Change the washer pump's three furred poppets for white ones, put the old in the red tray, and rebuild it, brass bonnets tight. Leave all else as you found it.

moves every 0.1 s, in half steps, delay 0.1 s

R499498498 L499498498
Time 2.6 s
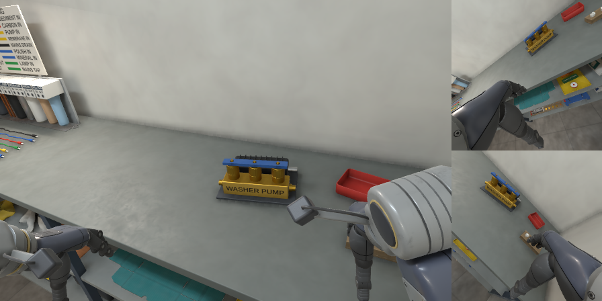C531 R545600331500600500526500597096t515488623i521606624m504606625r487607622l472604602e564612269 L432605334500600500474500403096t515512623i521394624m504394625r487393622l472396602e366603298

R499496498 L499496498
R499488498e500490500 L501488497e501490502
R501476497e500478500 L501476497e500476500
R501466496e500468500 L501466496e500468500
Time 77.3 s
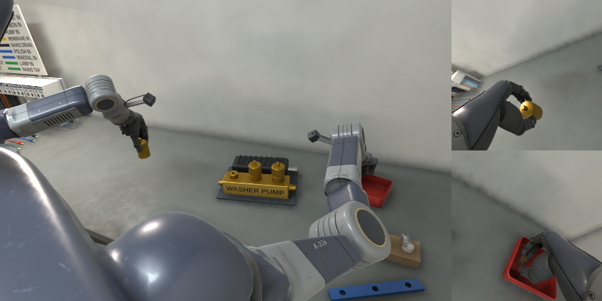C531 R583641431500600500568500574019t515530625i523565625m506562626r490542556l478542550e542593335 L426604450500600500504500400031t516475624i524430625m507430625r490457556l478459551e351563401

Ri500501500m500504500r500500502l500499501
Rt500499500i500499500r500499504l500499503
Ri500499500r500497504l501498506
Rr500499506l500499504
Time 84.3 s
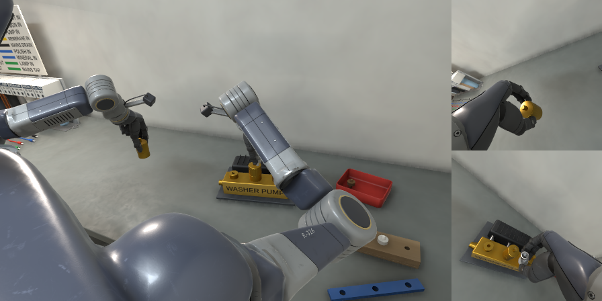C531 R511609427500600500542500591015t515532624i524561625m506561626r490543556l478542551e537591341 L426604450500600500504500400031t516475624i524430626m506429625r490457556l478459551e351563401

R434516542 Lt501486496
R447528535
R471542519501500501500
R492546503
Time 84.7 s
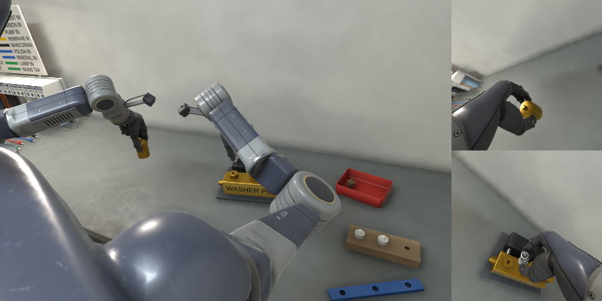C531 R497613437501600500538500592015t515532624i524561625m506561626r490543556l478542551e527588350 L426604450500600500504500400031t516475624i524430626m505429625r490457556l478459551e351562401

R501530496 Lt501484496i499509498m500507498
R501510496
hold
hold
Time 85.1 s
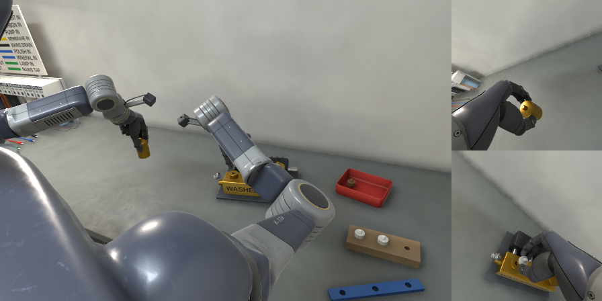C531 R496619438500600500538500592015t515532624i524561625m506561626r490543556l478542551e526592349 L426604450500600500504500400030t516475624i524430626m505429625r490457556l478459551e351562402

hold
hold
hold
hold
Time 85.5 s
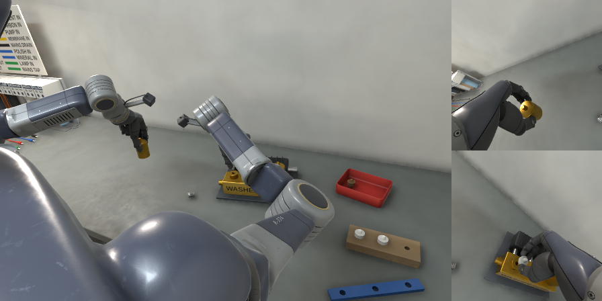C531 R495619438500600500538500592015t515532624i524561625m506561626r490543556l478542551e526592349 L426604450500600500504500400030t516475624i524430626m505429625r490457556l478459551e351562401

R501498496
R504498496 Lt500485496m501507498
hold
hold
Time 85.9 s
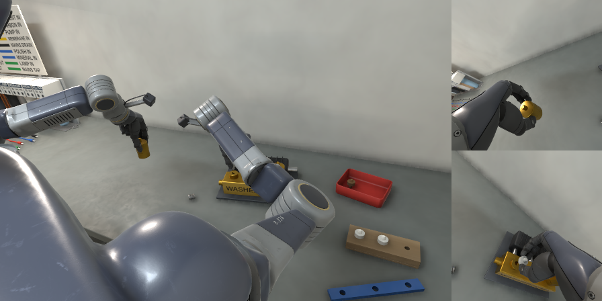C531 R496619438500600500538500592015t515532624i524561625m506561626r490543556l478542551e526592349 L426604450500600500504500400031t516475624i524430626m506429625r490457556l478459551e351562401

hold
hold
hold
hold
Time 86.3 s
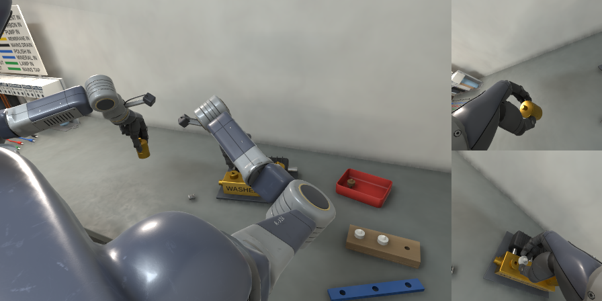C531 R496619438500600500538500592015t515532624i524561625m506561626r490543556l478542551e526592349 L426604450500600500504500400031t515475624i524430626m506429625r490457556l478459551e351562401

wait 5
R500500497
R497510497
R496520496
R498518496
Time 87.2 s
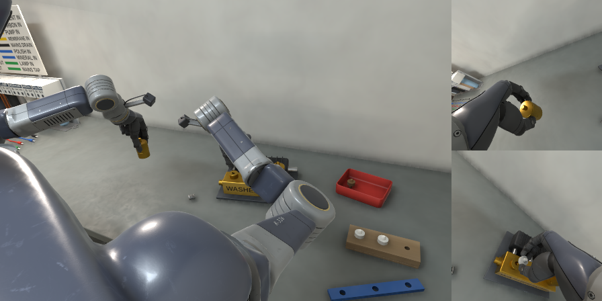C531 R496620438500600500538500592015t515532624i524561625m506561626r490543556l478542551e526592349 L426604450500600500504500400031t515475624i524430626m506429625r490457556l478459551e351562401

R500512497
R500506497
hold
hold
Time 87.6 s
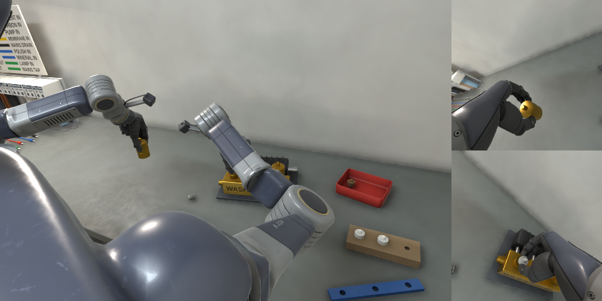C531 R495624438500600500538500592015t515532624i524561625m506561626r490543556l478542551e525594348 L426604450500600500504500400031t515475624i524430626m506429625r490457556l478459551e351562401

R500508497
R500516497t500509498i499496499m500496499
R501512496t500503499i500499499m500499499
Rt500499500i500501500m500501500e504494501
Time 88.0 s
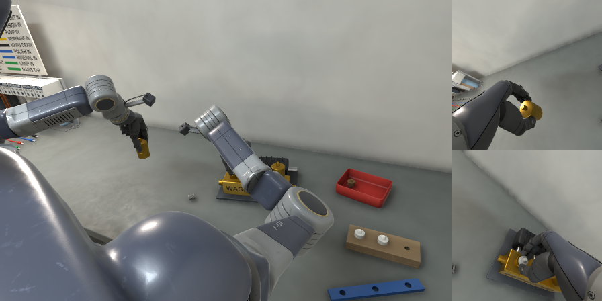C531 R495626438500600500538500592015t515531624i524561625m506561626r490543556l478542551e525595348 L426604450500600500504500400031t515475624i524430626m506429625r490457556l478459551e351562401

Rt500498500i500502500m500502500
Rt500497500i500503500m500503500
Rt500496500i500504500m500504500
R500494497t500496500i500504500m500505500r500498504l500499502
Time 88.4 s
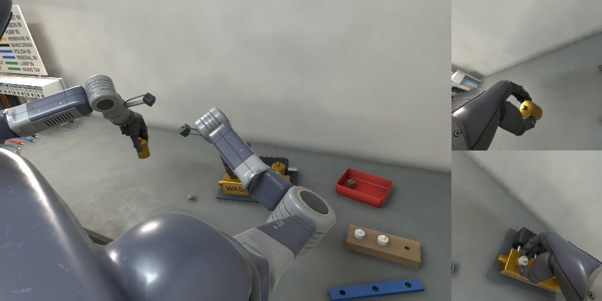C531 R495626438500600500538500592020t515529624i524564625m506563626r490543556l478542551e526595348 L426604450500600500504500400031t515475624i524430626m506429625r490457556l478459551e351563401

R500474497l501498506
R500452497r500498506
R501444496r500500504l500499502
R500448497r500500504l500500502
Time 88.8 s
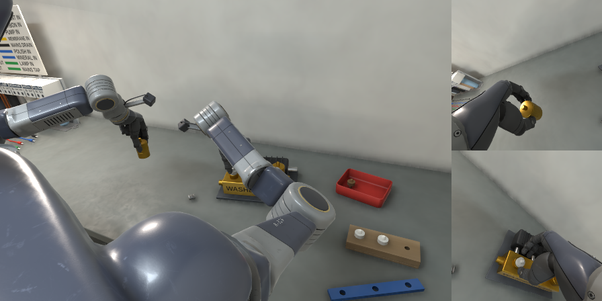C531 R495621438500600500538500592028t515525624i524568625m506568626r490541561l479539556e526592349 L426604450500600500504500400031t515475624i524430626m506429625r490457556l478459551e351563401

R500466497r500500502
R501486496r500500502
Rr500500502l500500502 Lt501486497
R500496497
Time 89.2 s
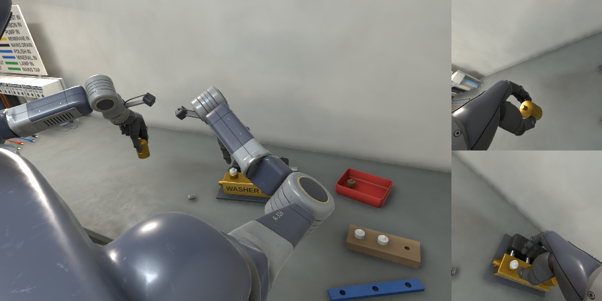C531 R495614438500600500538500592028t515525624i524568625m506568626r490541564l479539558e526589350 L426604450500600500504500400031t515475624i524430626m506429625r490457556l478459551e351563401

Rr500499501
hold
Ri500501500
Rt500496501i499506502m500496497
Rt500485502i497518503m499483486
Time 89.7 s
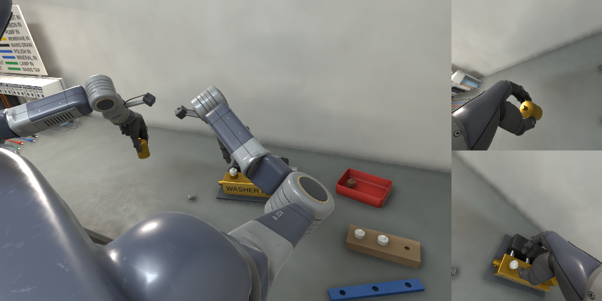C531 R495613438500600500538500592028t515525624i524569625m506568626r490540566l478539560e526589350 L426604450500600500504500400031t515475624i524430626m506429625r490457556l478459551e351563401

Rt500473500i496529500m499479470
Rt500469498i495529497m501482460
Rt501478497i494518496m501493467
Rm501497485
